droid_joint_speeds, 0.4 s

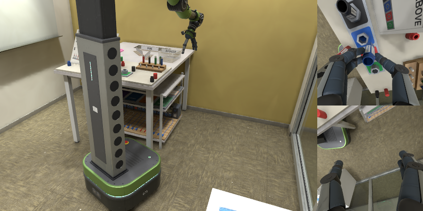R joints -11 42 34 8 -115 12, 601 -101 975, 0 0 -100, 100 0 0, 126, tips 0 -75 146, 12 74 147, -12 74 147. L joints 61 -22 104 38 -68 106, 262 420 900, -1 0 -100, 100 -5 -1, 19, tips 0 17 145, 12 -20 146, -12 -18 146. Torso joints 829. Base. Camera -911 -1176 1437, 66 60 -45, 68 -74 2

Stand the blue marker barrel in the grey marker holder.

[0.00, -0.01, 0.01, 0.00, 0.00, 0.00, 0.00, 0.000, 0.000, 0.000, 0.000, 0.000, 0.000, 0.000, 0.000, 0.000, 0.11, 0.01, -0.10, -0.01, 0.12, 0.04, 0.97, 0.000, 0.000, 0.000, 0.000, 0.000, 0.000, 0.000, 0.000, 0.000, 0.000, 0.000, 0.000, 0.000]
